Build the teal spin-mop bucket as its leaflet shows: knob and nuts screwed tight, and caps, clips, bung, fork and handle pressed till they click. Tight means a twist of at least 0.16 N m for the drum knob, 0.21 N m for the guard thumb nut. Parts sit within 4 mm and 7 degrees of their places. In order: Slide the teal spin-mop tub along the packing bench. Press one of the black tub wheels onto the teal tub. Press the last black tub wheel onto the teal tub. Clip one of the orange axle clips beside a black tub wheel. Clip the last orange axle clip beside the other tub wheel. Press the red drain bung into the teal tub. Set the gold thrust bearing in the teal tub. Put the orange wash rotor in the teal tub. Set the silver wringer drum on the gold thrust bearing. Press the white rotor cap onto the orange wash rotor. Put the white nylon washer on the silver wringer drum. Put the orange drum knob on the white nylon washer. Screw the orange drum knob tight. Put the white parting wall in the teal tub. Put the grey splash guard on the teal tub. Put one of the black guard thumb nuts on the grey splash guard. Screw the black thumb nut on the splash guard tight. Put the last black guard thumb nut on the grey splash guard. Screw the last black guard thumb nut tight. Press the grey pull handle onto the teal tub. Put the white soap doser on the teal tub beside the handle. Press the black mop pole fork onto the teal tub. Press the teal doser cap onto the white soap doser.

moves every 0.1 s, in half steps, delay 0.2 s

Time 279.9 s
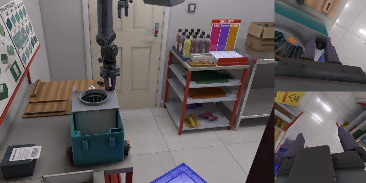C529 R475609766500600500548500588094e542511774 L471658535500600500593500536027e471517509

L500500497500564500508
L500500497500518500500
L500500497500488500500
L500500497500470500500
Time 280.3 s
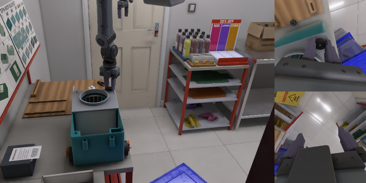C529 R475609767500600500548500588094e542511774 L471658535500600500595500469027e470516509

L499500501500464500500
L499500501500464500500
L499500501500462500500
L500500500500458500500
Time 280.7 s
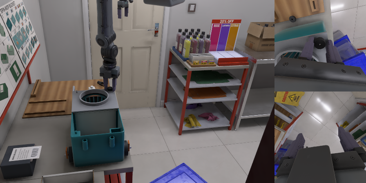C529 R475609766500600500548500588094e542511774 L472658534500600500599500485035e470516509

L500500500500434500500
L500500500500406500500
L500500500500394500500
L500500500500396500500
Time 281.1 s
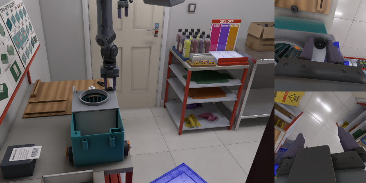C529 R475609766500600500548500588094e542511774 L472658534500600500597500523035e470516509

L500500500500422500500
L500500500499450501500
L500500500499462501500
L501500501500464500500
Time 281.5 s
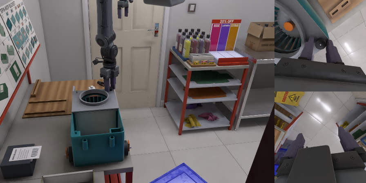C529 R475609766500600500548500588094e542511774 L472658534500600500557500582035e470516509

L500500500500464500500
L500500500500460500500
L500500500501434501500e507502496
L500500500501412501500
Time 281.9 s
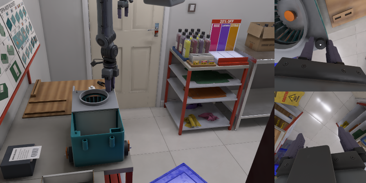C529 R475609766500600500548500588094e542511774 L472658534500600500531501595035e470517509

L497500500500426500500
L500500500500450500500
L500500500500462500500
L501500499500464500500
